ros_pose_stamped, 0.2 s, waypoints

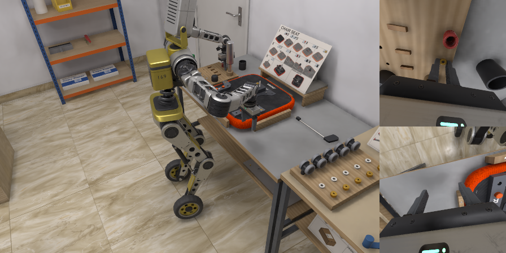R 321 -332 122, 1 0 -100, -26 97 0, 75. L 456 422 37, 2 -12 -99, 98 18 0, 16. Base. Camera -192 -1509 1127, 13 77 -62, 97 -22 -7
right_pose: {position: {x: 0.3206, y: -0.3317, z: 0.1224}, orientation: {x: -0.131, y: 0.991, z: -0.002, w: 0.002}}
right_gripper: {position: 0.0748}
left_pose: {position: {x: 0.4559, y: 0.4225, z: 0.0373}, orientation: {x: 0.640, y: 0.766, z: -0.041, w: 0.048}}
left_gripper: {position: 0.0158}
base: {forward: 0.0000, left: 0.0000, turn_left: 0.000}

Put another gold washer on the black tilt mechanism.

left_pose: {position: {x: 0.4559, y: 0.4225, z: 0.0548}, orientation: {x: 0.640, y: 0.766, z: -0.041, w: 0.048}}
left_gripper: {position: 0.0000}
base: {forward: -0.0001, left: 0.0000, turn_left: 0.000}
